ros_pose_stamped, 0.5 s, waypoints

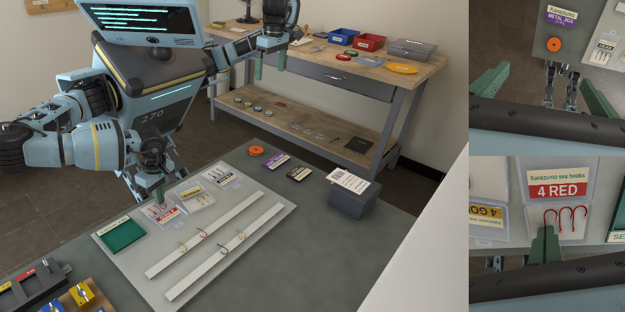R 403 -239 27, -1 1 -100, 18 -98 -1, 1. L 429 228 317, 0 0 -100, 0 -100 0, 110. Base. Camera 1045 -602 687, -56 60 -57, 72 69 2
right_pose: {position: {x: 0.4034, y: -0.2393, z: 0.0267}, orientation: {x: -0.996, y: -0.088, z: 0.003, w: 0.005}}
right_gripper: {position: 0.0015}
left_pose: {position: {x: 0.4293, y: 0.2275, z: 0.3172}, orientation: {x: 1.000, y: 0.000, z: 0.000, w: 0.000}}
left_gripper: {position: 0.1100}
base: {forward: 0.0000, left: 0.0000, turn_left: 0.000}

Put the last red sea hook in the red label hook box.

right_pose: {position: {x: 0.4033, y: -0.2393, z: 0.0275}, orientation: {x: -0.996, y: -0.088, z: 0.003, w: 0.005}}
right_gripper: {position: 0.0165}
left_pose: {position: {x: 0.4290, y: 0.2275, z: 0.3173}, orientation: {x: 1.000, y: 0.000, z: 0.000, w: 0.000}}
base: {forward: -0.0001, left: 0.0000, turn_left: 0.000}
